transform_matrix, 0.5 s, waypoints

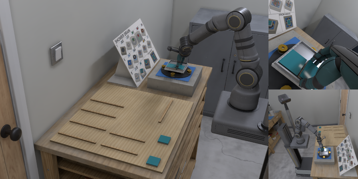R 439 -214 126, 21 -1 -98, 0 -100 1, 47, tips 13 9 105, 18 69 105, 3 69 105. Base. Camera 79 1462 947, 30 -81 -50, -93 -36 2
matrix: 0.977 0.000 0.213 0.439 0.001 -1.000 -0.007 -0.214 0.213 0.007 -0.977 0.126; gripper: 0.047; thumb: 0.013 0.009 0.105; index: 0.018 0.069 0.105; middle: 0.003 0.069 0.105
base: 0.000 0.000 0.000

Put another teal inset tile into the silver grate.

matrix: 0.977 0.000 0.213 0.438 0.002 -1.000 -0.007 -0.214 0.213 0.007 -0.977 0.125; gripper: 0.054; thumb: 0.013 0.005 0.105; index: 0.018 0.072 0.105; middle: 0.003 0.073 0.105
